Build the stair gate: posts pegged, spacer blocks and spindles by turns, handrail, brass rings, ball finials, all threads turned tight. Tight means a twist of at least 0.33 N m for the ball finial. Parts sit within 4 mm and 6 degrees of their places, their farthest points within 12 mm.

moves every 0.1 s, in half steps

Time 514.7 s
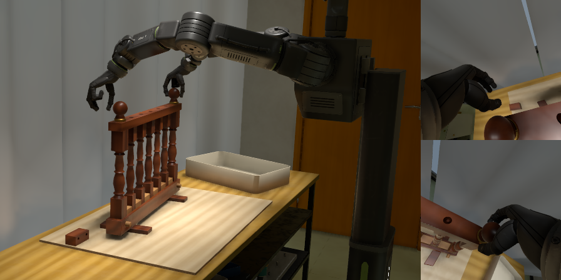C511 R466558789501600499411501546048t513509605i520570605m505570605r492533555l482533550e562503777 L419558675504600498599496489021t513480604i520446606m505447606r492466555l482467550e493499621

L503496497502654502500t500496500i500506500m500506500
L499496496503650503500t500496500i500506500m500506500
Rm500499500 L499496496505634503500t500495500i500507499m500506499
L499498496505614503500t500495500i500507499m500506499
L504500499504578501500t500495500i500506500m500505500
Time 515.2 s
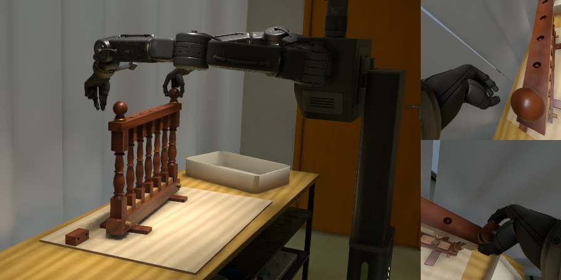C511 R466558789501600499411501546048t513509605i520570605m505570605r492533555l482533550e562503777 L418558675501600497550497414005t513474605i520456605m505456605r492466555l482467550e491510614

Lt500495500
Lt499495500m500502500
L506498499500506500500t499495500
Lt500495500
Lt500495500
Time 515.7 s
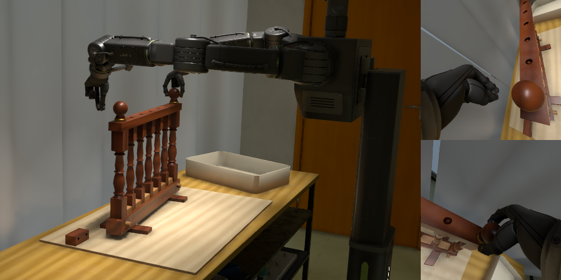C511 R466558789501600499411501546048t513509605i520570605m505570605r492533555l482533550e562503777 L418558675501600498539497408000t513467605i520458606m505458605r492466555l482467550e491513618

Lt501496499i499502499m500502499
Lt501488496i498506498m499506497r500500498l500500499
Lt501487494i498506497l501500498
Lt501493497i499503498m500503498r500500497
L508496498t501497499i499501499m501501499l501500498
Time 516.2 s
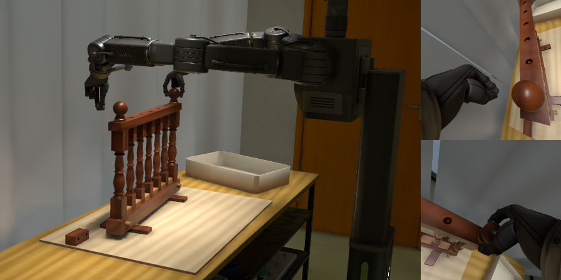C511 R466558789501600499411501546048t513509605i520570605m505570605r492533555l482533550e562503777 L418558675501600497539497408000t513464604i520459605m505459605r492466553l483467548e491513619

Rm501499500 L508496500r500500498l500500498
Lt500497499m500502499r500500498
Lr500499498l500499499
Rm500499500
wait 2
Rm499499500 L506470499t500499499i500501500m499500500r500500501
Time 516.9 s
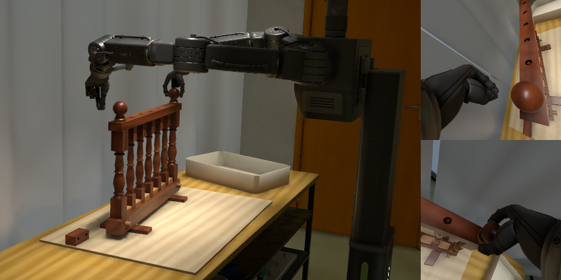C511 R466558789501600499411501546048t513509605i520570605m506570605r492533555l482533550e562503777 L419558675501600497539497408000t513465604i519458605m505459605r492465550l482466546e491513618

L507446496500496502500t500510501i502489502m501489501r500500502l500500501
L515436495500474502500t500523501i503477501m501476501r500501504l500501503e506456470
L525446493500450502500t500527500i502471500m500475500r500501504l500501503
L537468490502428502500i500480499m499479500
L543484489502416502500t500510499i498490499m499489499l500500502
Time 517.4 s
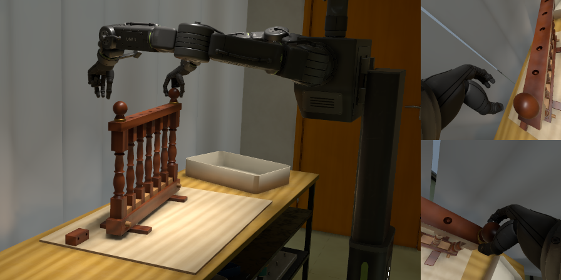C511 R466558789501600499411501546048t513509605i520570605m505570605r492533555l482533550e562503777 L422548674500600497562498422048t513491604i522430606m505431606r492466555l482467549e492505610

L545496488504410501500l500500501
L543498491504408501500e518444480
L541500491504408501500e514446499
L541500491502410502500
L539500490502414502500
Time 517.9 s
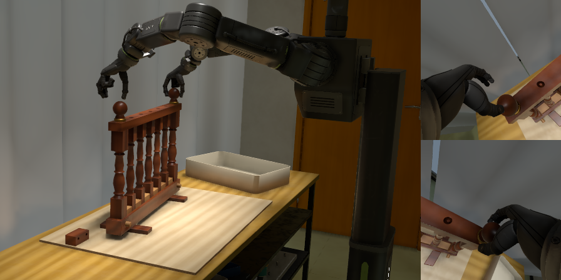C511 R466558789501600499411501546048t513509605i520570605m505570605r492533555l482533550e562503776 L430548672500600499596499472052t513493604i520429606m505428605r492466555l482467550e496494604

Rm501498499 L535500490500422502500
L529498492500434502500
L523498495500448502500
Rm500499500 L516498497500466502500
hold
